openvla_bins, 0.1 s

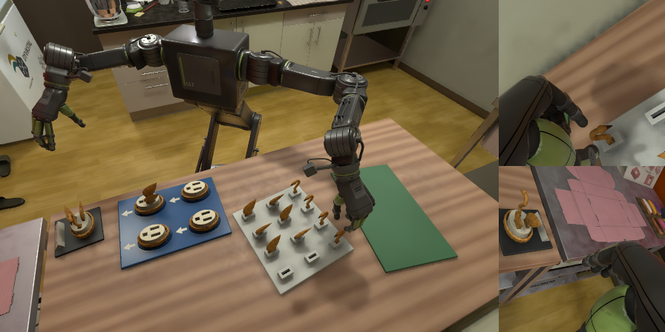R -559 -95 801, -2 69 72, -38 66 -64, 96, tips 15 -12 123, 21 106 124, 4 106 125, -13 107 122, -28 104 102. L 246 149 693, -3 67 74, -48 -66 58, 12, tips 15 -27 124, 15 -66 125, 7 -43 74, -10 -40 66, -21 -39 59. Base. Camera 728, 2 -68 -73

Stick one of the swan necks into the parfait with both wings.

128 128 128 128 128 128 255 128 128 128 128 128 128 128 128 128 128 128 128 128 128 128 131 132 130 128 128 128 32 128 128 128 128 128 128 128 128 128 128 128 128 128 128 128 128 128 128
